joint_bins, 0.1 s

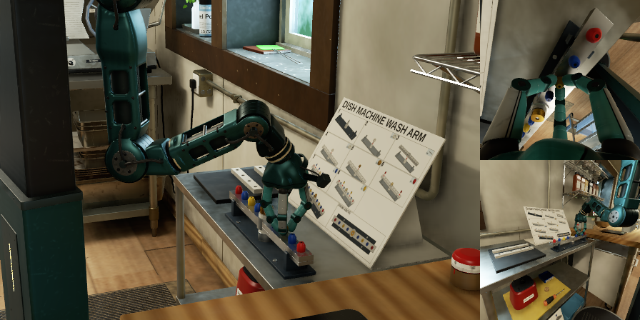R joints 42 -6 123 20 -82 152, 335 -180 75, 1 0 -100, -98 18 -1, 10, tips 0 -14 151, 12 7 151, -11 6 151. Torso joints 775. Base. Camera -440 -1240 621, 51 81 -29, 85 -53 1

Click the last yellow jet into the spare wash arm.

128 129 131 128 124 129 11 128 128 128 128 128 128 128 128 128 128 128 128 128
